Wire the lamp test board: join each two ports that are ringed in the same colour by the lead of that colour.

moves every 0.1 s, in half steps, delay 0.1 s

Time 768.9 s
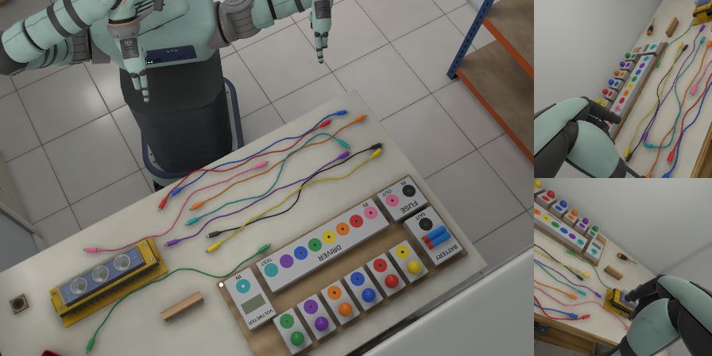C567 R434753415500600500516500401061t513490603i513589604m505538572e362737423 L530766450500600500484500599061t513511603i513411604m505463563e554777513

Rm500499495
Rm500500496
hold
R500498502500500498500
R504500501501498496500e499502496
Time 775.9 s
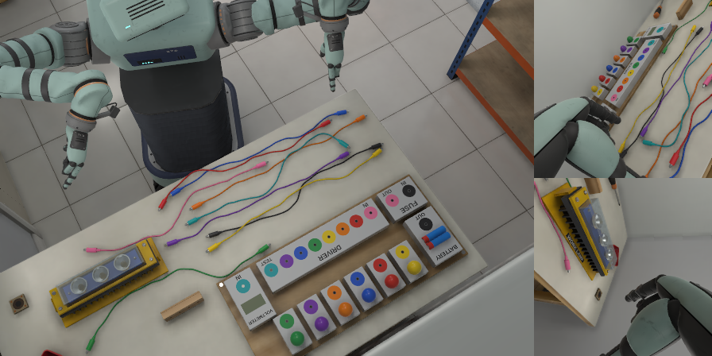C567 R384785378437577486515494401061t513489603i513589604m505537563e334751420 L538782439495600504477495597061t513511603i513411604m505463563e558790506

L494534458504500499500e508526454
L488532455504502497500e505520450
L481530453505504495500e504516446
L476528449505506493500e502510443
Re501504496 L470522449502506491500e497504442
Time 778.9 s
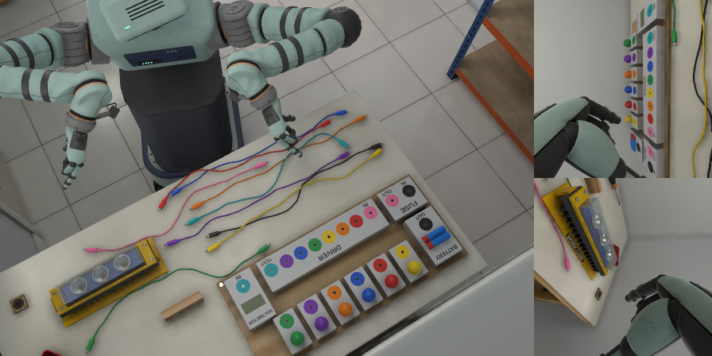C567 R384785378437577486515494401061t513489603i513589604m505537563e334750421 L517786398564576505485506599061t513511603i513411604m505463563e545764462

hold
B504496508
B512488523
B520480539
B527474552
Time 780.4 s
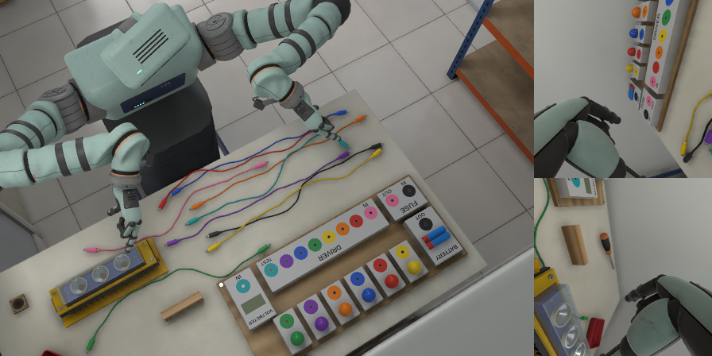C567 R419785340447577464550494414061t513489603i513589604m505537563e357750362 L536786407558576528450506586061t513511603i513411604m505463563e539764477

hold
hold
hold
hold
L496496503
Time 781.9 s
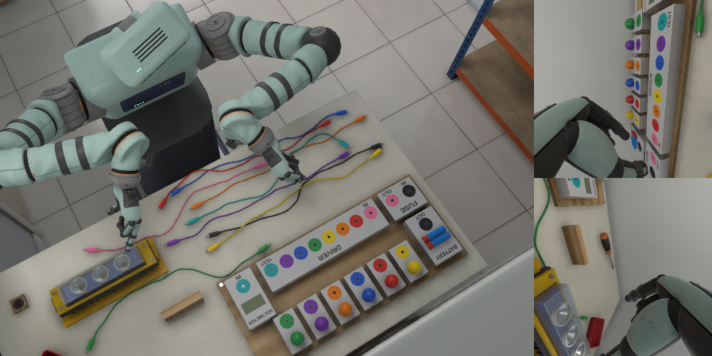C567 R419785340447577464550494414061t513489603i513589604m505537563e357750362 L518793376566573518468506595017t513482605i513442605m505463563e532765448

L449522420499514496500t501488497i502514496m500500499e463540421
L449526422499514496500t500498500i500502500m501500500e462546426
L452534427500512498500t500492498i500506498e461548434
L457538433500512498500t502478492i503519492m500500498
L463544442497512496500t500497500i500501500m499500500
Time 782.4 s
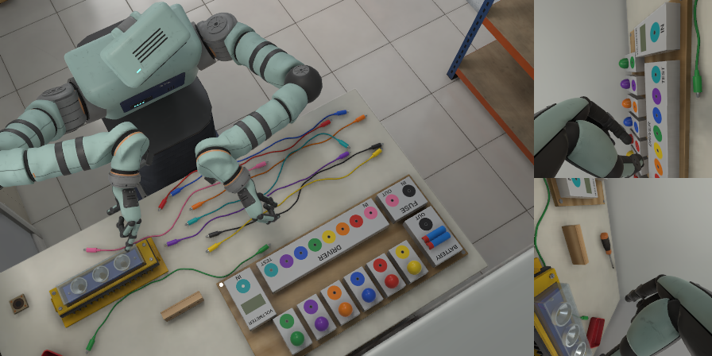C567 R419785340447577464550494414061t513489603i513589604m505537563e357751362 L504801354569571511479505598005t513474603i514450603m506464562e521774427

L469550455497512496500t499507502i498490503
L478554467500510498500t499510503m500500501
L486552480500508498500i499493502
L492538491
L498522500498504500500
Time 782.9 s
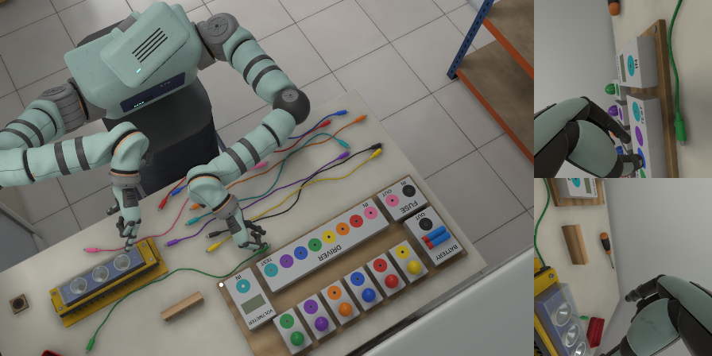C567 R419785340447577464550494414061t513489603i513589604m505537563e357750362 L498814343572569505487506599009t513476604i513446605m505463562e515785419

L501510504
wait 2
L498496502
L498498502
L498506502
L498518502
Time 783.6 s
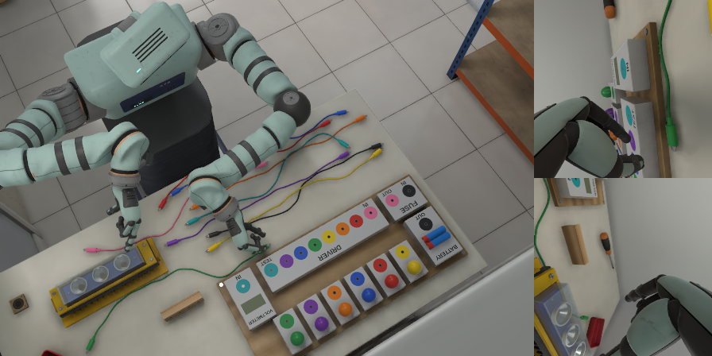C567 R419785340447577464550494414061t513489603i513589604m505537563e357750362 L498818343572569503489506599010t513477604i513445606m505463562e515787418

L496528503
L497536505
L499534504
L499526504
L497520507
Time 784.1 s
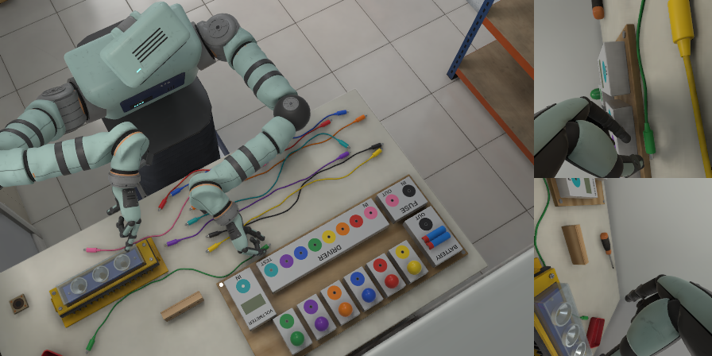C567 R419786340447577464550494414061t513489603i513589604m505537563e357750362 L497826343572569503489506599010t513477604i513445606m505463562e515792418

L496514509
L496510511
L494506513
L493502516
L491502518i501503499
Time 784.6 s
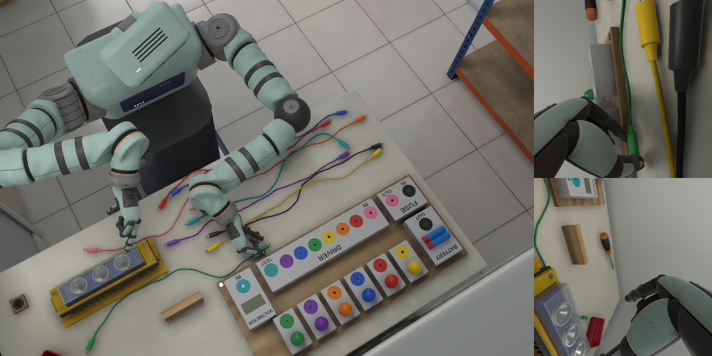C567 R419785340447577464550494414061t513489603i513589604m505537563e357750362 L496830345572569503489507599012t513477604i512442606m505463562e516794418

L491496516502494500500i501504499
L492484510502488498500
L494480501503478495500
L495480495503468493500
L495480495503466493500
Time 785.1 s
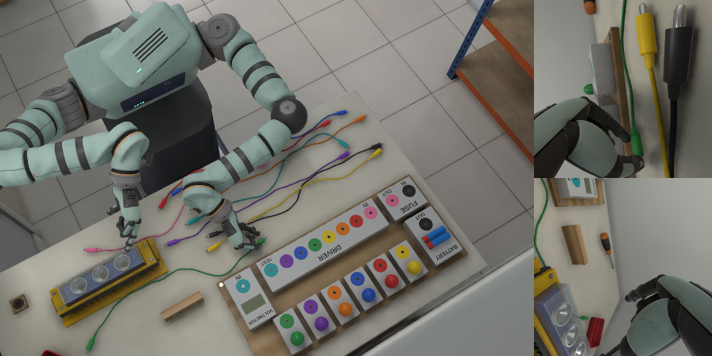C567 R419785340447577464550494414061t513489603i513589604m505537563e357750362 L494829347573568511480506598010t513477604i513445605m505463562e512792416

L495478495503466493500
L495478495501466494500
L495480497501468494500e437476477
L498484498501476494500e446478481
L498488500501484496500e464490490
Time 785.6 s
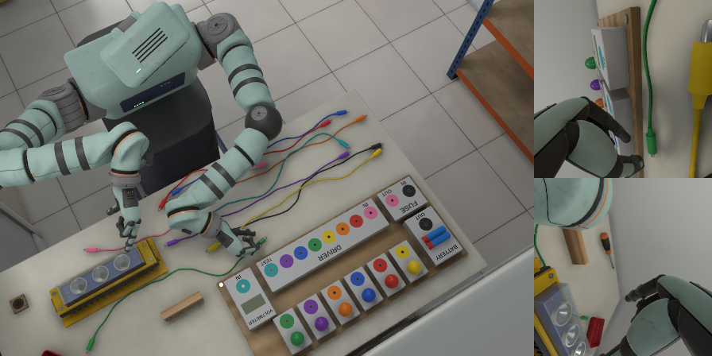C567 R419785340447577464550494414061t513489603i513589604m505537563e357750362 L493824346569563536449505586010t513477604i513445605m505463562e496786409

L500492502
hold
L501496504498500500500
L499498504
hold
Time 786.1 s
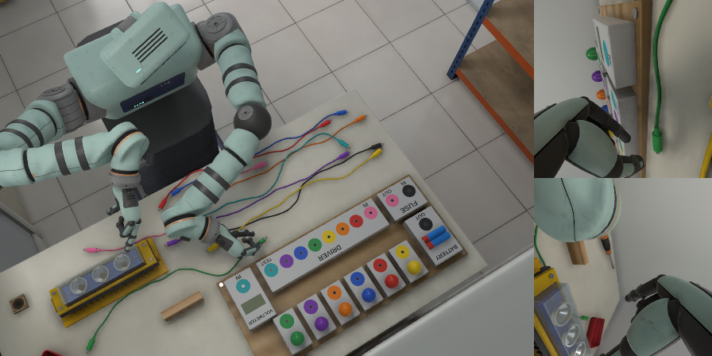C567 R419785340447577464550494414061t513489603i513589604m505537563e357750362 L493823345567561542443506582010t513477604i513445605m505463562e491784407

hold
hold
L501494506
L501492508
L499494508
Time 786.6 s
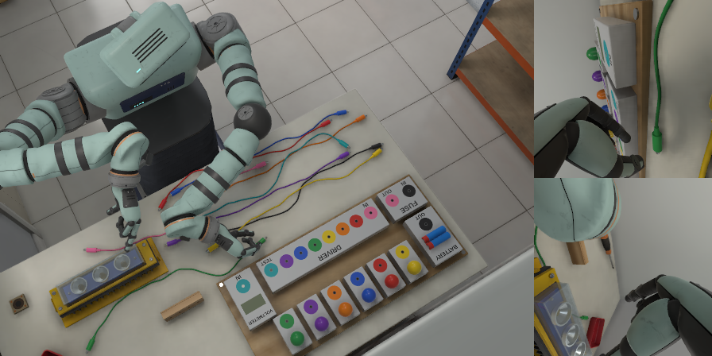C567 R419786340447577464550494414061t513489603i513589604m505537563e357750362 L493823345567562542443506582010t513477604i513445605m505463562e491783407

hold
hold
hold
L503500504500494500500
L502502502500490500500e479504494
L502512500500486500500e470506493
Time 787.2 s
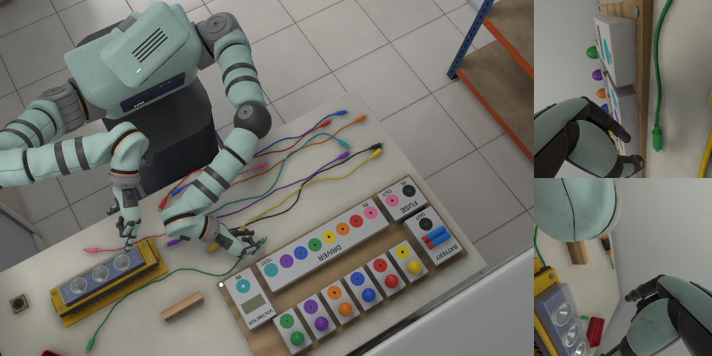C567 R419785340447577464550494414061t513489603i513589604m505537563e357750362 L493823346566561543442506581010t513477604i513445605m505463562e491783407

L502520500500484500500
L502522502500490500500
L503520504
L501518504
L499514504498500500500
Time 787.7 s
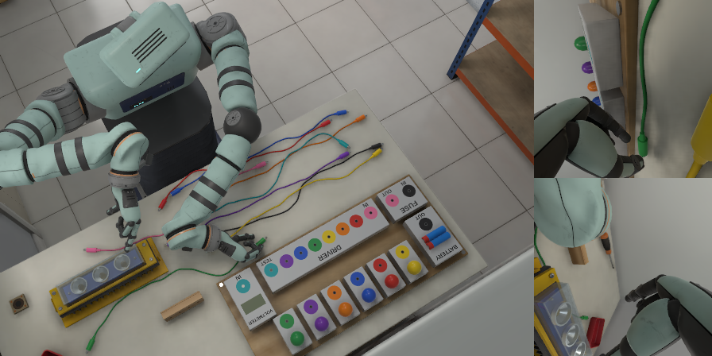C567 R419786340447577464550494414061t513489603i513589604m505537563e357750362 L493828345562561550434506575010t513477604i513445605m505463562e486786406

L499508504
L501502504
L501500506
L501498506
hold
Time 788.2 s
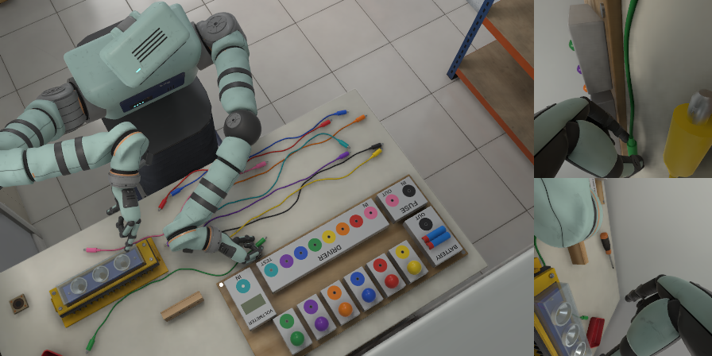C567 R419785340447577464550494414061t513489603i513589604m505537563e357750362 L493831345562561549434506575010t513477604i513445605m505463562e486788405

Lt500498500i500502500
Lt500496500i500504500
Lt500496500
Lt500496500i500504500
Lt500496500i500504500
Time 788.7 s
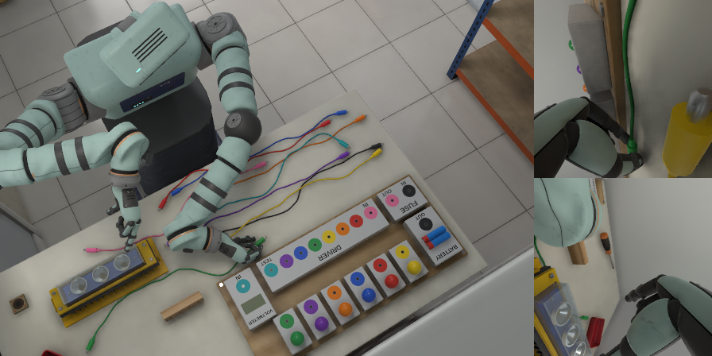C567 R419786340447577464550494414061t513489603i513589604m505537563e357750362 L493831345562562549434506575006t513474604i513448605m505463562e486788405

Lt500496500i501505500
Lt500499500i500501500
Lt501493497i502508497m500500499
Lt502485494i503516493m500500497
Lt503479491i504520490
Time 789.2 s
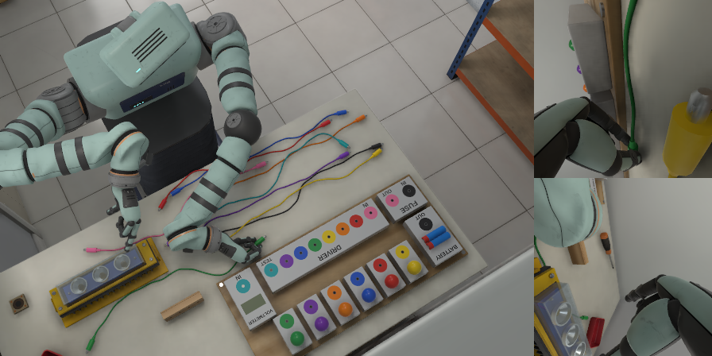C567 R419785340447577464550494414061t513489603i513589604m505537563e357750362 L493831345562562549434506575002t513471604i513450606m505463562e486788405

Lt502480492i503519491m500500497
Lm500500497
hold
Lt503480492m500500497
hold
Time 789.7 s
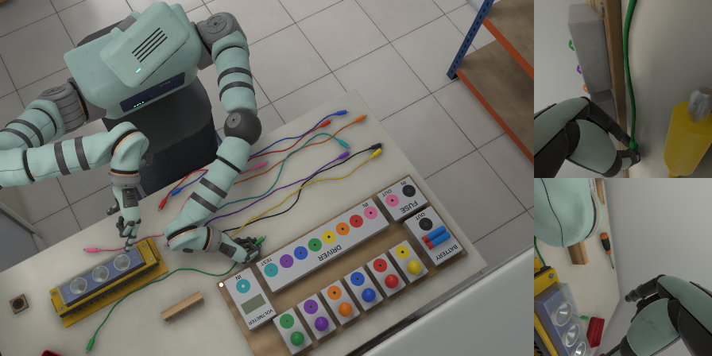C567 R419786340447577464550494414061t513489603i513589604m505537563e357750362 L493831345562561549434506575000t512470604i513452605m505463557e486788405

R503496504t500503501i500498501 L501496506
R509498502t500508501i500492501 L506492509m500500498
R516498499498500502500t500511501i500489501 L515486514
R530496497t500512500i500488500 L530480521
R540498497497500505500t500511500 L542476529500502500500m500499498
R546500496497500505500t500512500i500492499 L547478534
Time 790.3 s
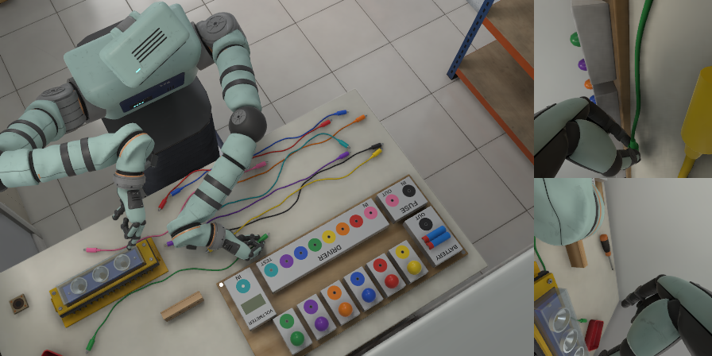C567 R423786339446576464550494414043t513501605i513576606m505537563e362750362 L497829347562561549434506575000t513470604i513452605m505463554e490785407

R546500496497500505500t500514500i500488500 L552482537500502500500
R546502494497498505500t500512500i500487500 L552484537500502500500
R548504493497498505500t500509500i500488500 L554486537500502500500
R548506493497498505500t500507500i500495500 L554488537500502500500
R548508493497500505500t500503500i500495500 L556490539500502500500e557504534
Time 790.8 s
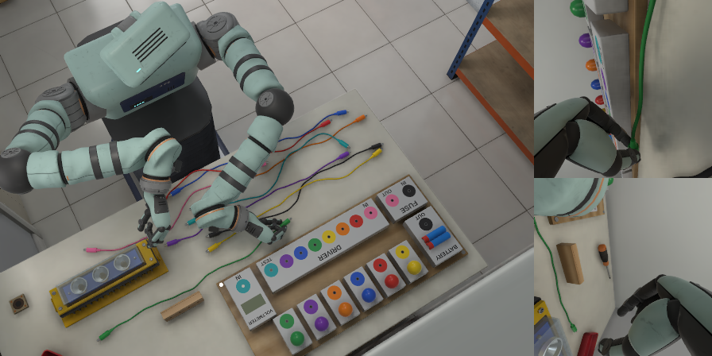C567 R436787336442572462550494414018t513518605i513560605m505537563e376750361 L511825356563561547436507577000t513470604i513452605m505462553e506777415

R548510493494500503500t500501500i500499500 L556492539500504500500
R548512493494498503500t501510497i501488497m500500499 L556494539
R546514494497498505500t500502500i500499500m501500500 L556492539502502500500
R544518494497498505500t501509498i501492498m500500499e554534494 L556492539502504500500
R544522494497498505500t499497501i499504501m500500501e552540493 L556494539500504500500
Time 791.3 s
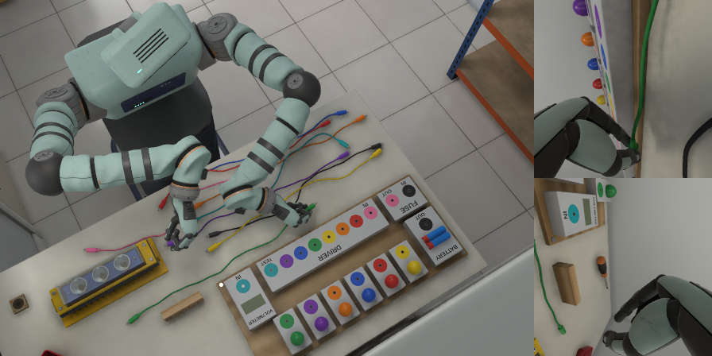C567 R449790334439568460551494414005t514526603i514551604m505536562e390754361 L527824366565561545439506579000t513470604i513452605m505462553e522777427

R542526494497500505500 L556496539500502500500
R536530495496500503500 L556496541500502500500
R531532494496498503500 L556496541500504500500
R528534495496498503500m500500499 L556496539
R524536498 L558496538500504500500
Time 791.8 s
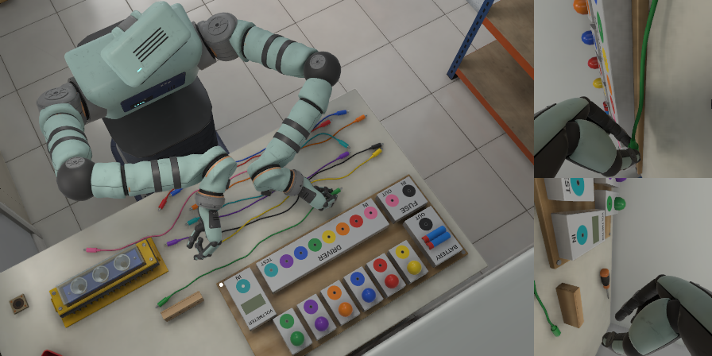C567 R461799331436564458551494414009t513524604i513555605m505537563e402762361 L543824377566562543442506581000t513470604i513452605m505462553e534778442

R518538499498500502500 L558496538500504500500
R512538500498500502500 L556496539500504498500
R508538499 L556498541500504498500
R506534499498498500500 L556498541500504500500
R502532500 L556496539500504500500
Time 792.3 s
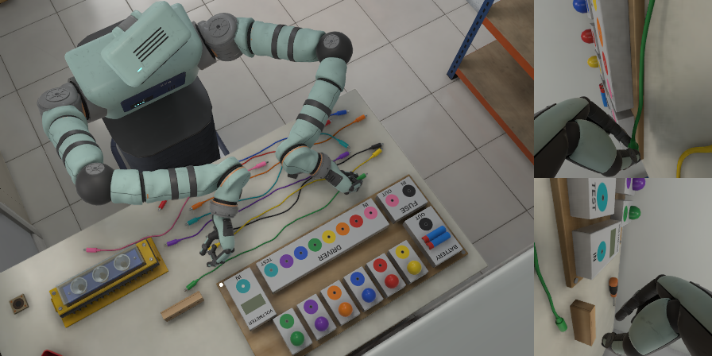C567 R466810330435562457551494414010t513523604i513555605m505537562e409769361 L560824387568562540445507583000t513470604i513452605m505462553e542781458

R500530502 L553496535500504500500
R498524502500500500500 L540496527t504480491i503518492
R496514501 L526498520500502498500
R496504501 L510496510
L501496504
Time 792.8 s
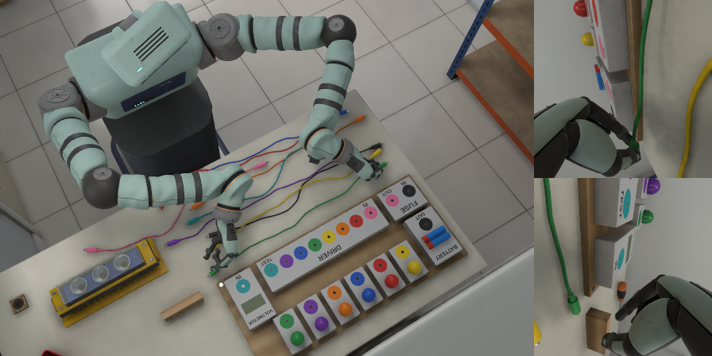C567 R467818330435562456552494415010t513523604i513555605m505537562e411774361 L573824395569562538448507585000t513469604i517452605m505462553e545781471

Lt504482492i500520491
hold
L496496501
Li504519491
L496496499
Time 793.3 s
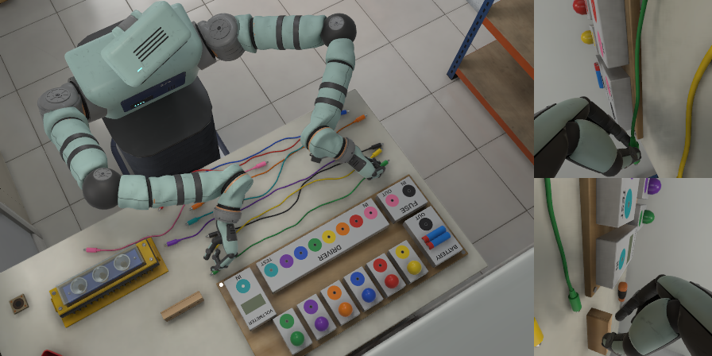C567 R467818330435562456552494415010t513523604i513555605m505537562e411774361 L574824396569561538448507585000t514469604i513451605m505462552e545781471

L493496497
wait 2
L496496501
hold
R498498502 Lt500482492
R501506504500494500500
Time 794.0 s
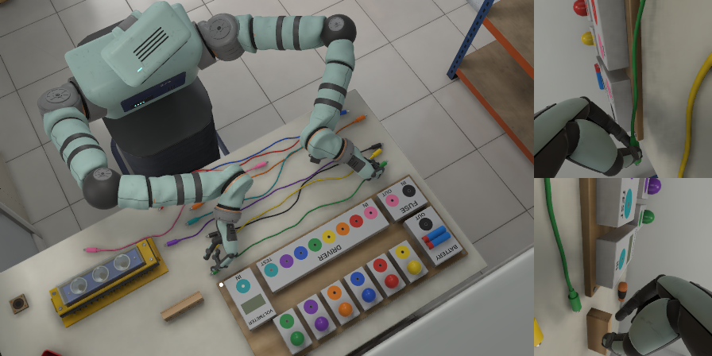C567 R467818330435562456552494415010t513523604i513555605m505537562e411774361 L573824395569561538448507585000t516469604i513452605m505462552e545781471

R505516505500488500500
R512526508500482500500
R516532509500478500500e499544486
R514526508500482500500e498538488
R507516505500490500500
